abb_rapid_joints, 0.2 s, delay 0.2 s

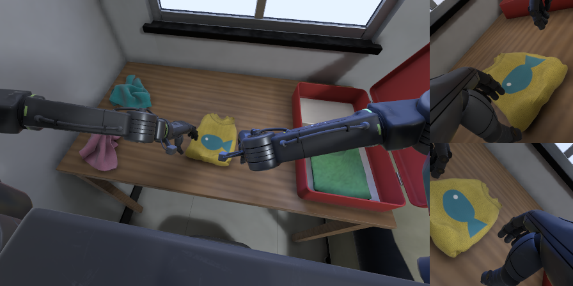R joints 87 25 -116 124 33 -76 108, 419 -20 96, -1 2 -100, 99 13 0, 54, tips 12 6 104, 18 73 105, 3 73 105, -11 73 103, -22 74 92. L joints 87 61 -121 127 31 -38 72, 424 155 83, -6 -12 -99, -90 43 0, 54, tips 12 -6 105, 18 -73 105, 3 -73 105, -11 -73 102, -23 -74 92. Torso joints 716. Base. Head 10 58. Camera 121 13 611, 52 9 -85, 17 -98 0
T_ROB_R: MoveAbsJ [86.6,25.3,-116.1,124.1,32.8,-76.1,107.6], vmax, fine, tool0;
T_ROB_R: g_MoveTo 54.4;
T_ROB_R: Set_thumb [12.4,5.8,104.5];
T_ROB_R: Set_index [17.9,72.7,105.5];
T_ROB_R: Set_middle [3.1,72.9,105.3];
T_ROB_R: Set_ring [-10.7,73.4,102.6];
T_ROB_R: Set_little [-22.5,74.2,91.9];
T_ROB_L: MoveAbsJ [86.9,60.7,-120.8,126.6,31.5,-38.0,71.8], vmax, fine, tool0;
T_ROB_L: g_MoveTo 53.7;
T_ROB_L: Set_thumb [12.4,-6.3,104.7];
T_ROB_L: Set_index [17.8,-72.5,105.4];
T_ROB_L: Set_middle [3.2,-72.6,105.5];
T_ROB_L: Set_ring [-10.8,-72.8,102.2];
T_ROB_L: Set_little [-23.5,-74.4,91.9];
Set_torso [715.5];
Set_base [0.0,0.0,0.0];
Set_head [10.0,58.0];

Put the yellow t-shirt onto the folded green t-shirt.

T_ROB_R: MoveAbsJ [88.0,10.8,-121.4,115.4,36.3,-77.0,121.7], vmax, fine, tool0;
T_ROB_R: g_MoveTo 54.7;
T_ROB_R: Set_thumb [12.4,5.6,104.5];
T_ROB_R: Set_index [17.9,72.8,105.5];
T_ROB_R: Set_middle [3.2,73.0,105.3];
T_ROB_R: Set_ring [-10.7,73.5,102.6];
T_ROB_R: Set_little [-22.6,75.4,92.0];
T_ROB_L: MoveAbsJ [85.3,59.5,-120.5,123.8,31.0,-35.3,72.5], vmax, fine, tool0;
T_ROB_L: g_MoveTo 54.1;
T_ROB_L: Set_thumb [12.4,-6.0,104.7];
T_ROB_L: Set_index [17.7,-71.9,105.4];
T_ROB_L: Set_middle [3.2,-72.0,105.5];
T_ROB_L: Set_ring [-10.8,-73.0,102.2];
T_ROB_L: Set_little [-23.4,-74.4,92.0];
Set_base [-0.2,0.0,0.0];
Set_head [9.8,58.0];
